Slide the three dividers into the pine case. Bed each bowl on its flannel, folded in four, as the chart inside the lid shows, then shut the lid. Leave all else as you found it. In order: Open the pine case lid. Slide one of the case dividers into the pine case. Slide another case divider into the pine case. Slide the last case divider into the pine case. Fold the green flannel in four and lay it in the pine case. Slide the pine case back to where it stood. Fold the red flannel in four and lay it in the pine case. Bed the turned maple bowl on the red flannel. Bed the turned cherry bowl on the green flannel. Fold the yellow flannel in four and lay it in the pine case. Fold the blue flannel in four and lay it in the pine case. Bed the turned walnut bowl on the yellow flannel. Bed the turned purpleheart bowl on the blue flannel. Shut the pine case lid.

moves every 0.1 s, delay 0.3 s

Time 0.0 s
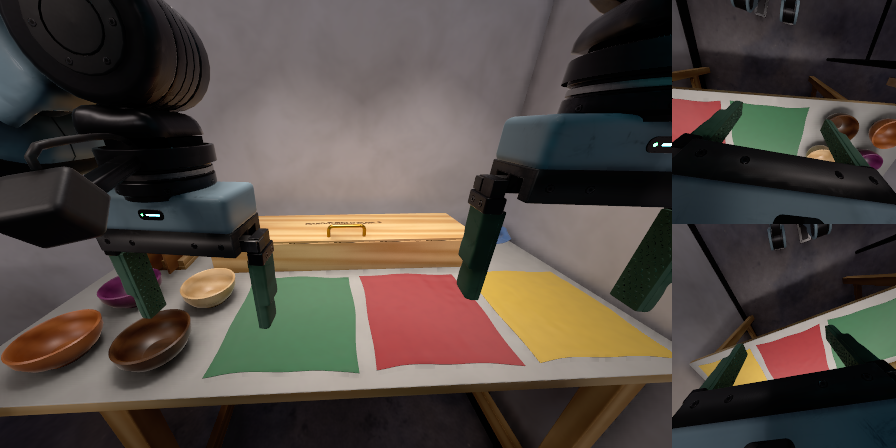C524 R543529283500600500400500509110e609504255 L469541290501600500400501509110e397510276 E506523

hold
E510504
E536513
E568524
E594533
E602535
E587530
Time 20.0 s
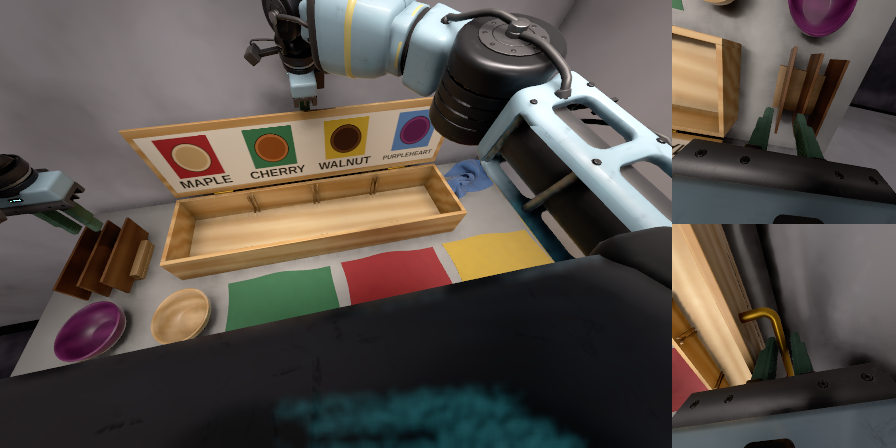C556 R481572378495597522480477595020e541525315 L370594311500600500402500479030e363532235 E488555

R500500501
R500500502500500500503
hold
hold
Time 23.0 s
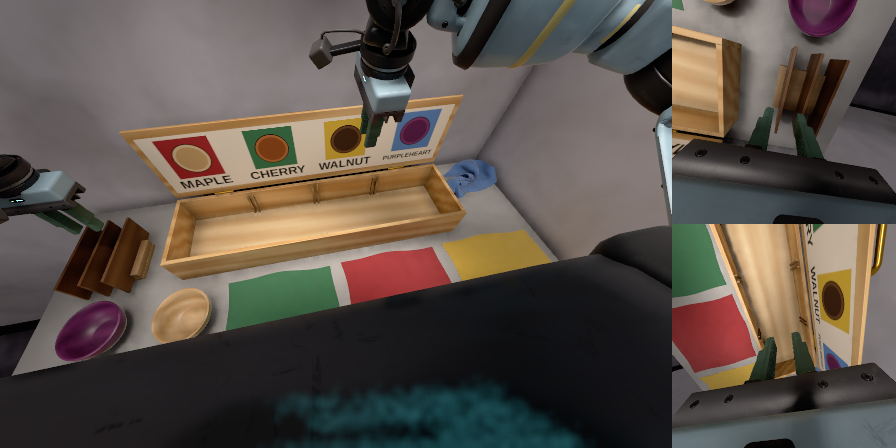C556 R517561341496598520479480596023e593516311 L370595311500600500402500479030e363532236 E488555

R537522479e536511477
R537521479
R537523479500500500504
R536522479
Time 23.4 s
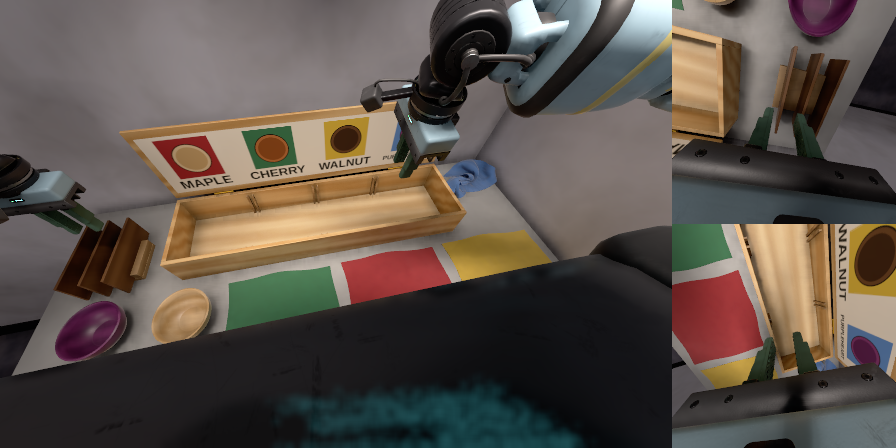C556 R533571331495598520479480596026e611522303 L370595311500600500402500479030e362532236 E488555

R536521479
R531518482
R523514486
R512508493
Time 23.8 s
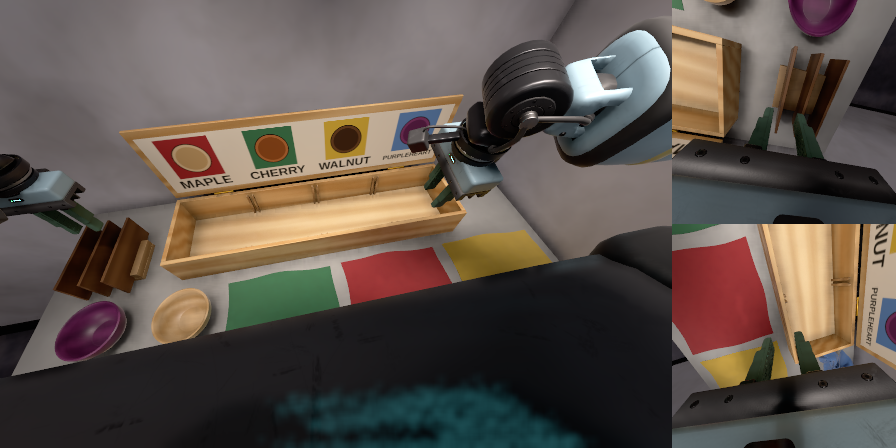C556 R550581322495598520480479596030e627529291 L370594311500600500402500479030e362532236 E488555

R503502498
R500500500
hold
hold
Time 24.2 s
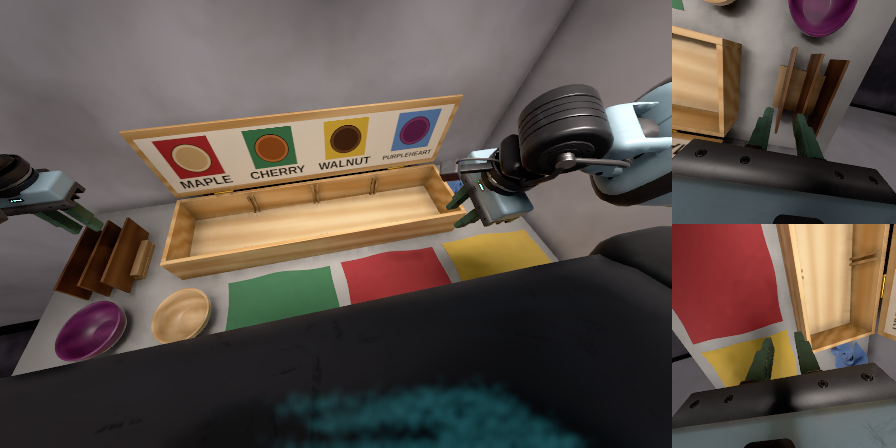C556 R560587316495598520480479596030e635534280 L370594311500600500402500479030e362532236 E488555

L500506500
L500515499500500500495
L500525499
L501532498500500499494e500508501
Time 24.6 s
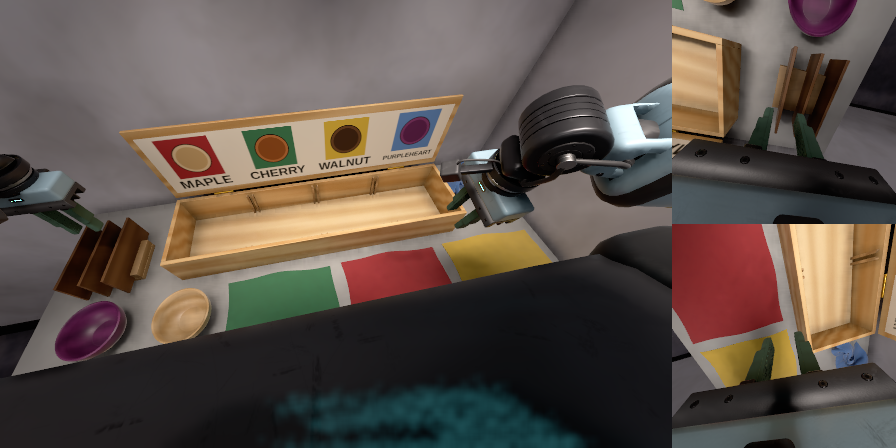C556 R560587316495598520479479596030e635534280 L370595311500600500402500479030e362532236 E488555

L501535499e501508503
L500536499e501511503
L500530500e502509505
L500522500
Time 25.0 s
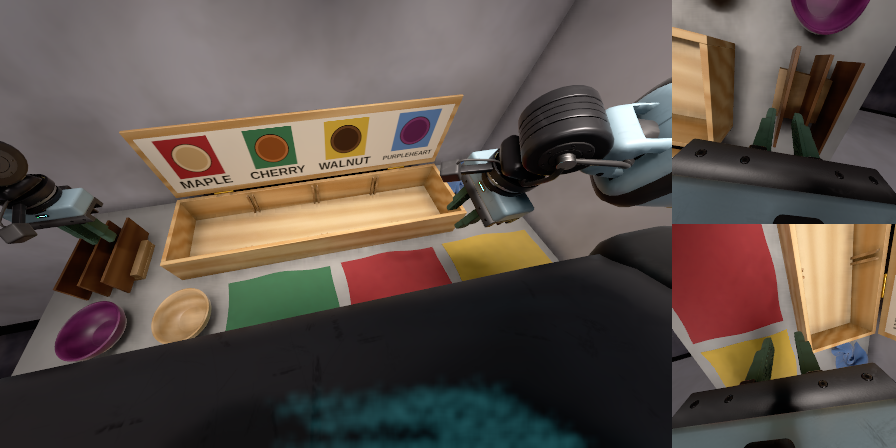C556 R560587316496598520480479596030e636534280 L370606311500600500402500479023e363535236 E488555

L501511500
hold
L500500500501499500500
L499499501501499500477
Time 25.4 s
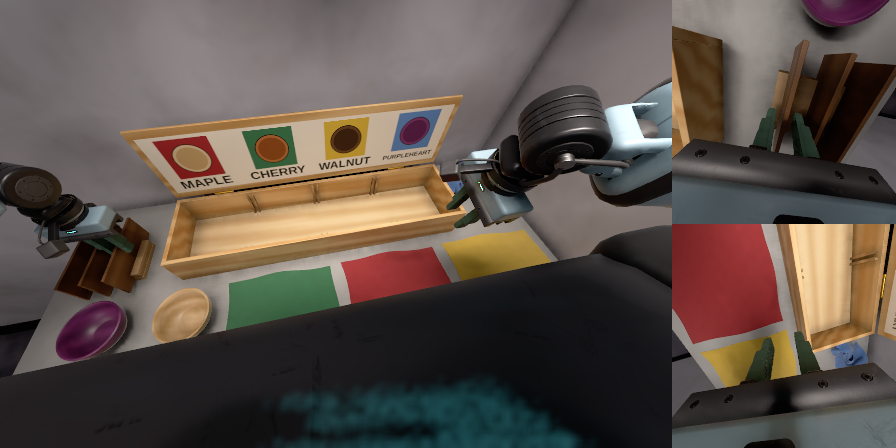C556 R560587317495598520480479596030e635534280 L370618311500600499402500479023e363539239 E488555

L500500500500500500500
hold
hold
L500500500
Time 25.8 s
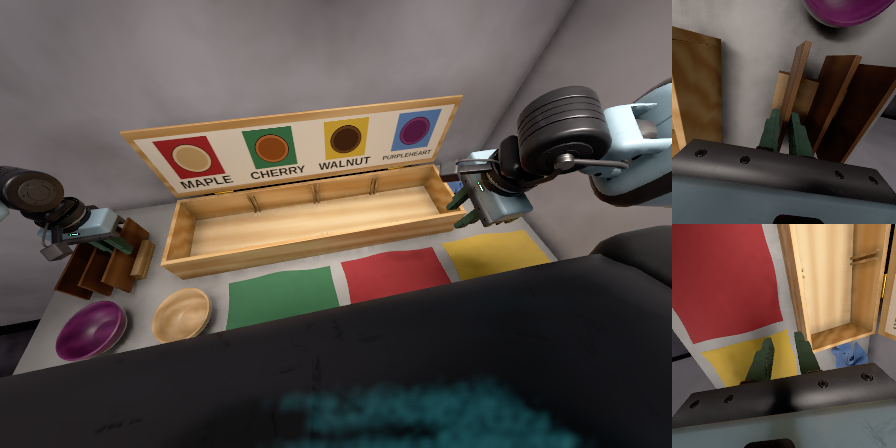C556 R560587317496598520479479596030e635534280 L370619311500600500402500478007e363540238 E488555

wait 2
L500494500
L500488500
L500481500
L500477500
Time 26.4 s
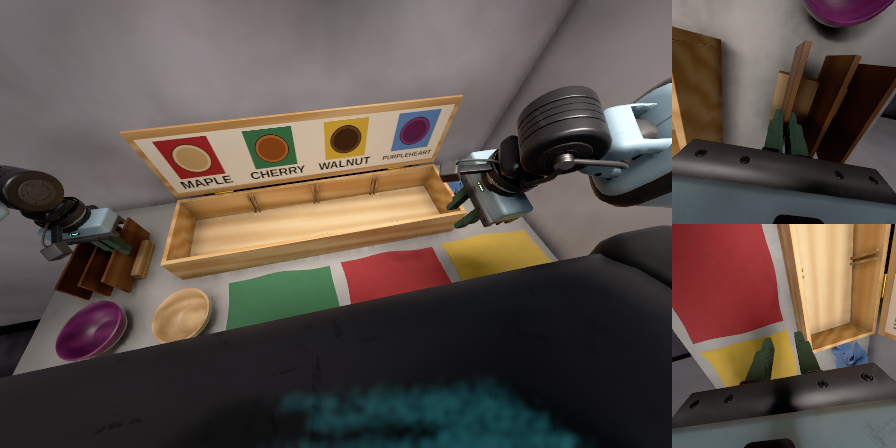C556 R560587316496598520480479596030e635534280 L370619311500600500402500479005e363540238 E488555

L500475500
L500474501
L503469501
L508464502e501485501
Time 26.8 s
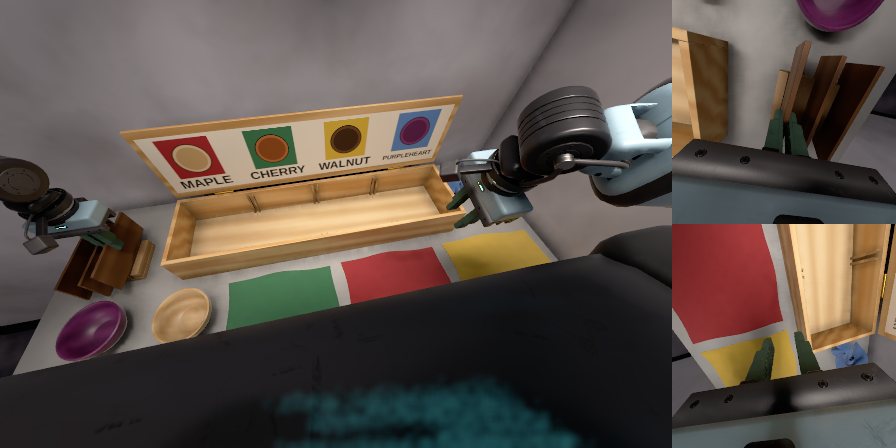C556 R560587317496598520480479596030e635534280 L370611311500600500402500479005e363537237 E488555

L518469506
L529478509
L538488511
L542494513500501500500
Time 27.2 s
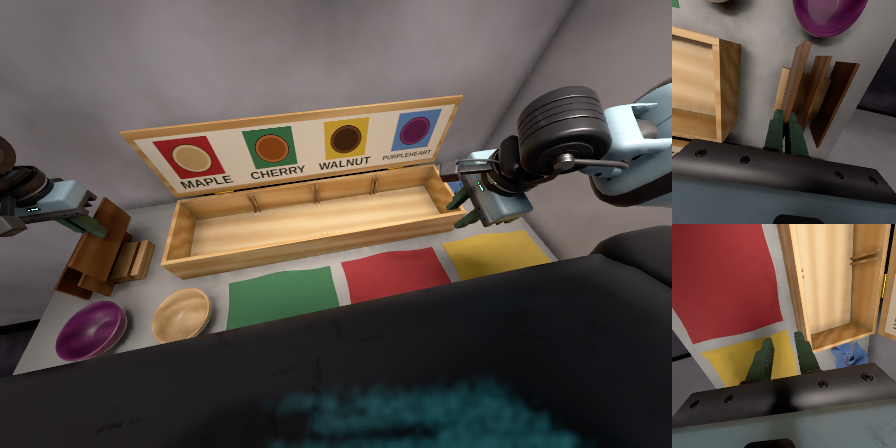C556 R560587316496598520480479596030e636534280 L372598311501600500402501479005e363533236 E488555

L545499513
L546500512500500500500e514494526
L546500512
L546500513
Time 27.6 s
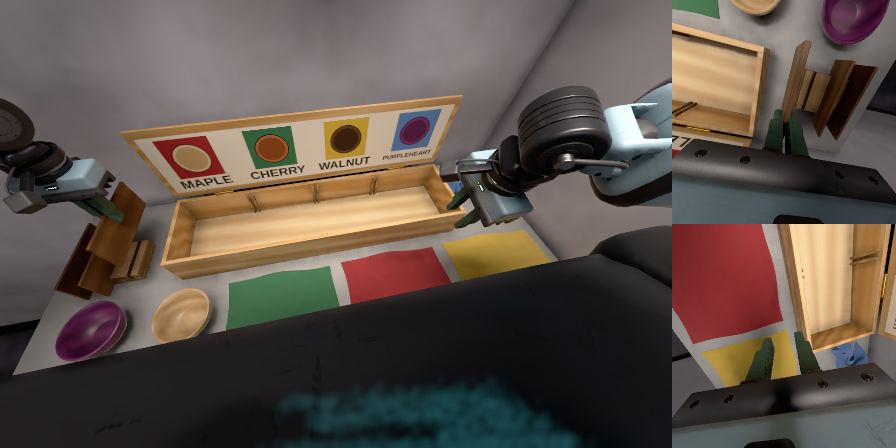C556 R560587316496598520480479596030e635534280 L387591316500600500402500479005e366530243 E488555

L546502513
L545501512e520497526
L544501512e523495527
L545501512
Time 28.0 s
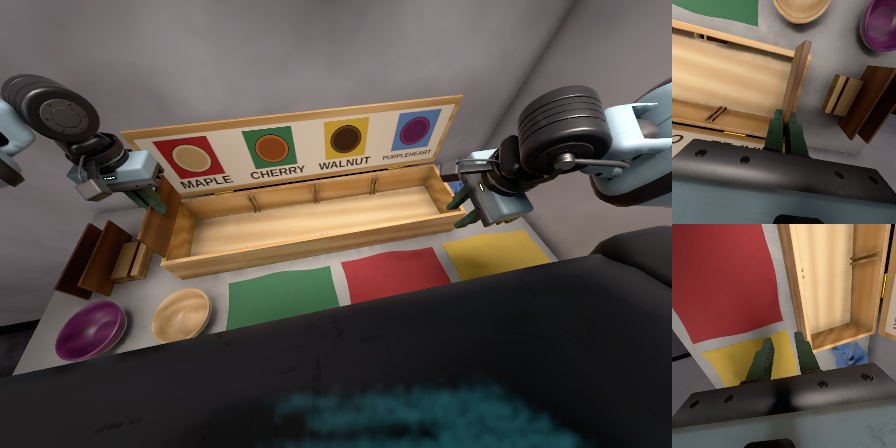C556 R560587316496598520480479596030e635534280 L407591322500600500402500479005e372528255 E488555

L545504512
L543507511
L535508508
L524506506
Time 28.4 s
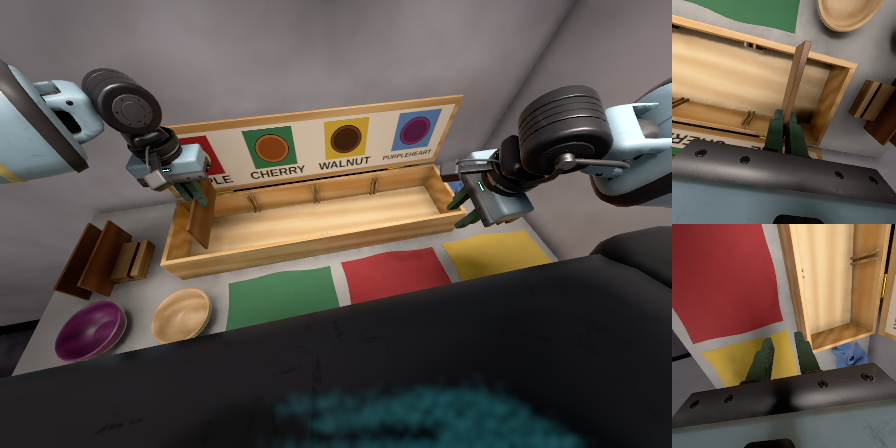C556 R560587316496598520480479596030e635534280 L427592328500600500402500479005e382527267 E488555

L513503503
Le503498502
hold
hold
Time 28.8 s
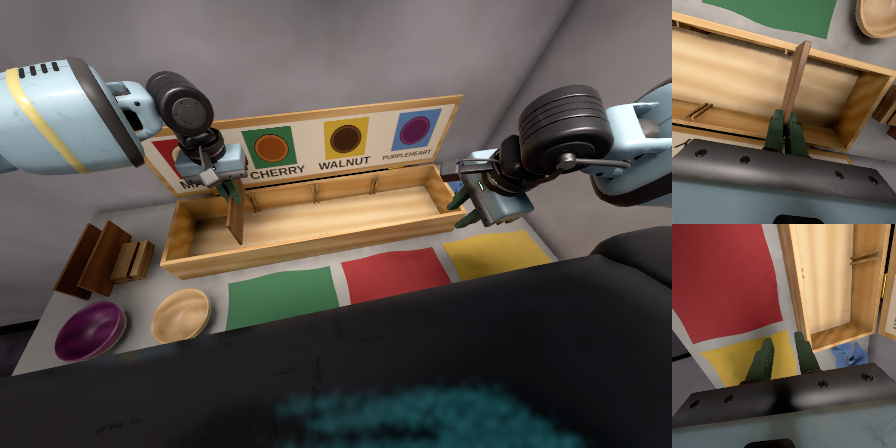C556 R560587316496598520479479596030e635534280 L443594332500600500402500479005e392529276 E488555

L499504502
L498507504500499500500
L499508503
L500506501
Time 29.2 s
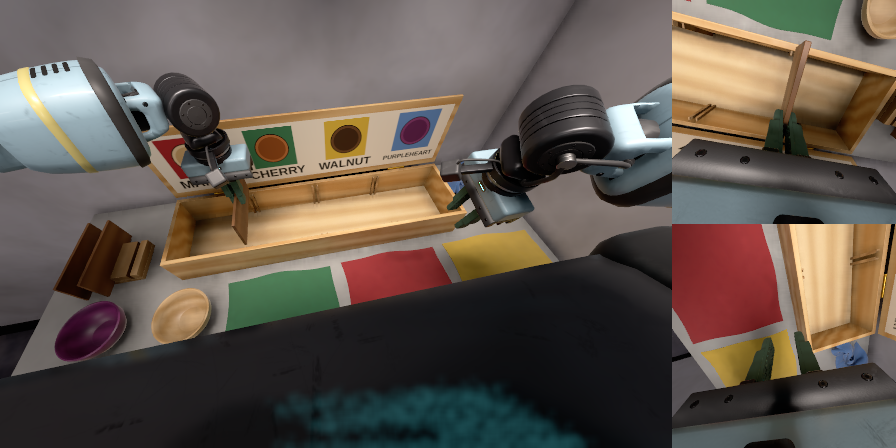C556 R560587316496598520480479596030e636534280 L444595332500600500402500479005e393528276 E488555

L500506500
L500506500
L500506500
L500507500
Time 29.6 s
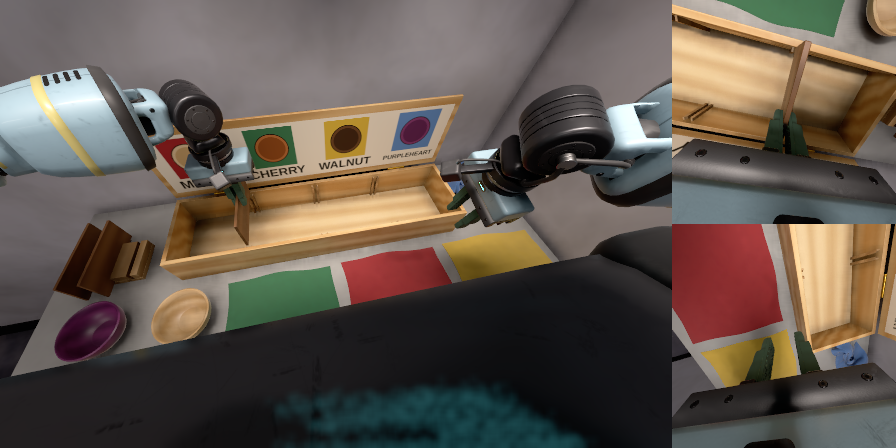C556 R560587316496598520480479596030e636534280 L443598333500600500402500478005e393530277 E488555

L500509499
L499509499
L500511499
L500512498
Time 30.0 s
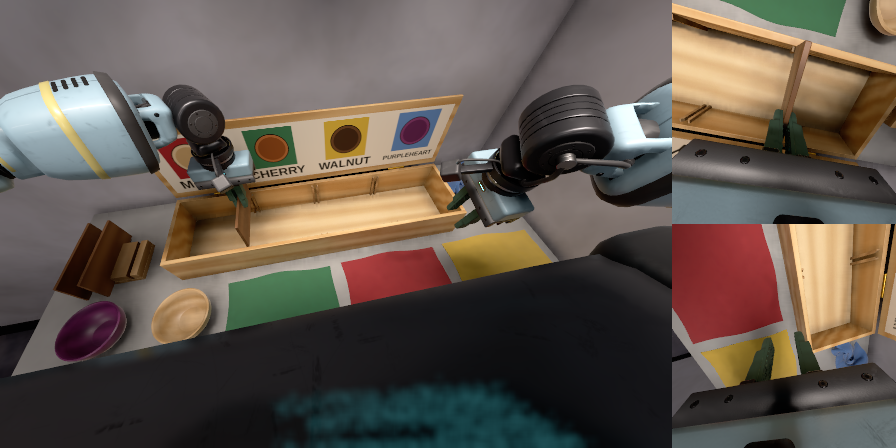C556 R560587316496598520480479596030e635534280 L443600334500600499402500478006e394531277 E488555

L500507499
hold
hold
L500499499
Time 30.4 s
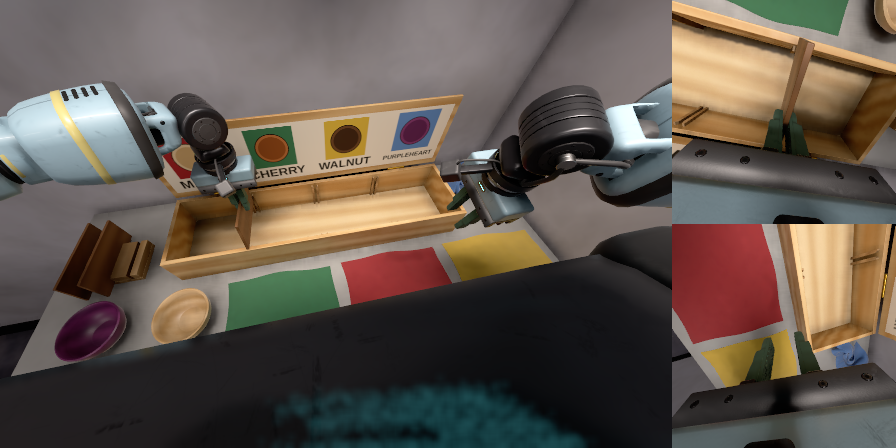C556 R560587316496598520480479596030e635534280 L443603333501600499402500478006e394533277 E488555

L500497499
L500495500502500501500
L499495501503500501500
L499495502504500501500
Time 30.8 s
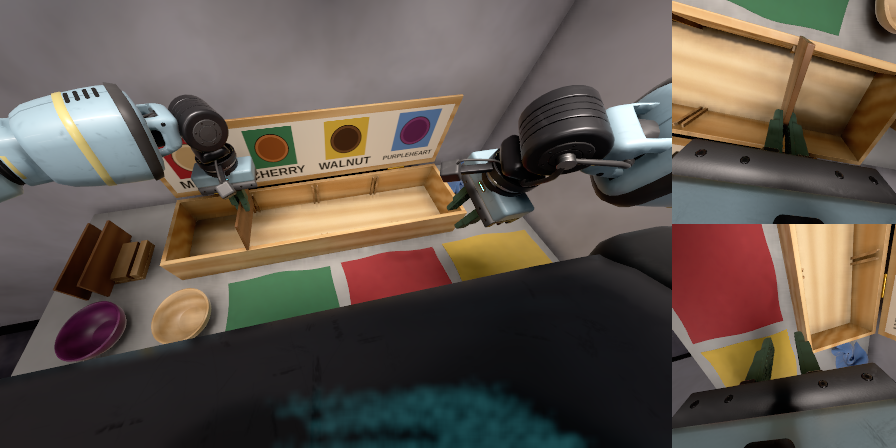C556 R560587316496598520479479596030e635534280 L443603333500600500402500478006e394533277 E488555

L500496503504500501500
L500497503504500500500e498495498
L500498502503500500500e499495499
L499499502
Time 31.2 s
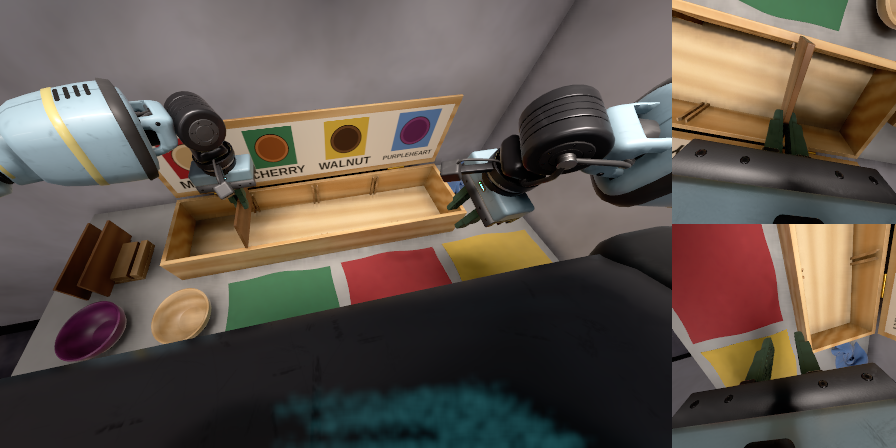C556 R560587316496598520479479596030e636534280 L443601334499600505402500478005e393532277 E488555

hold
hold
L500500500
L500501498
L499499498502500501500
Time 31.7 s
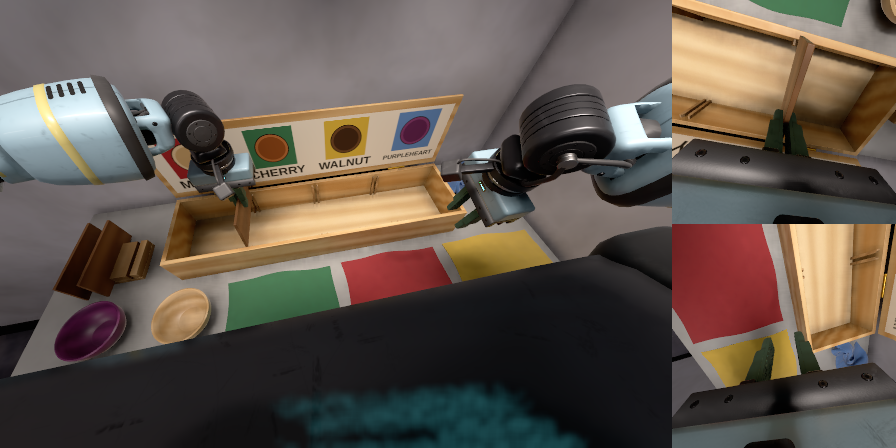C556 R560586316496598520480479596030e636534280 L443600334499600507402500478005e392530276 E488555

L499498497503500501500
L499497498504500501500
L499498500504500501500
L500499501503500500500
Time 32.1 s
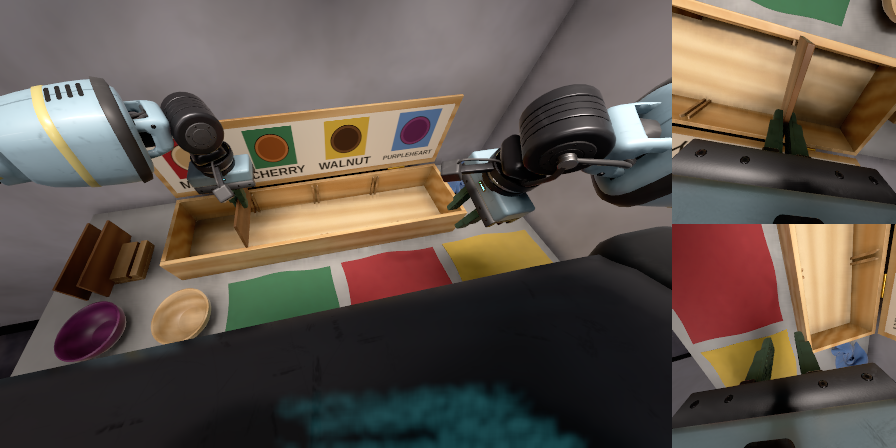C556 R560586316496598520480479596030e636534279 L443600334498600509402500478005e391530275 E488555

L500500502
L500500503
hold
L500500501
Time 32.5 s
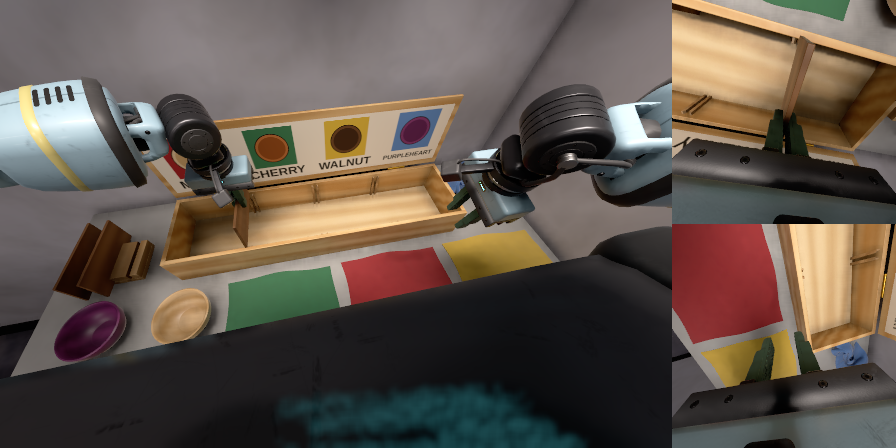C556 R560587316496598520480479596030e636534279 L443599334497599515402500478005e390529274 E488555

hold
hold
hold
L500501500501500501500
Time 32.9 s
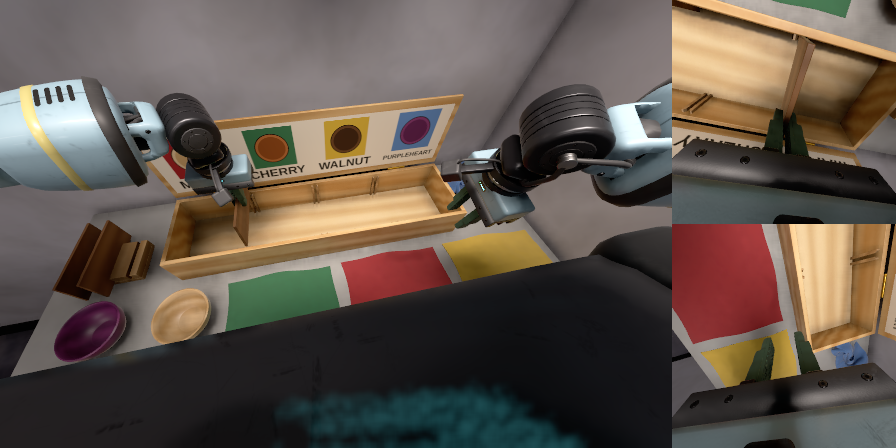C556 R560587316496598520480479596030e636534280 L442599334497599515402500478005e390529274 E488555

L500502499502500501500
L501502499502500500500
L500503499502500500500
L500505499
L500506500
L500507500
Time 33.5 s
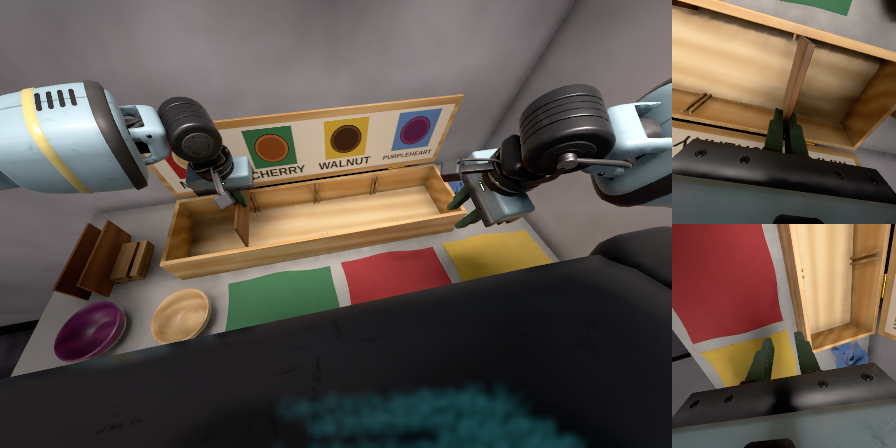C556 R560587316496598520480479596030e636534279 L443600334496598517402500478005e390529274 E488555

L500509500
L500510500
L500510500
L500507500
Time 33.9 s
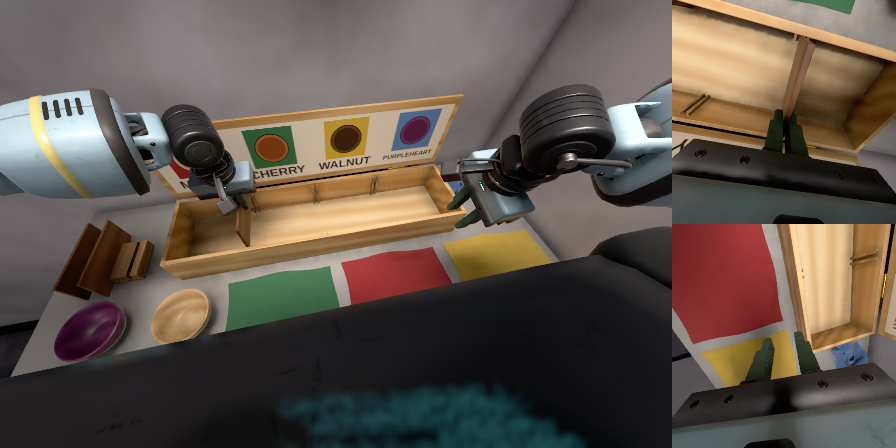C556 R560587316496598520480479596030e636534279 L443603334496598518402500478005e390531274 E488555

hold
hold
hold
L500506500
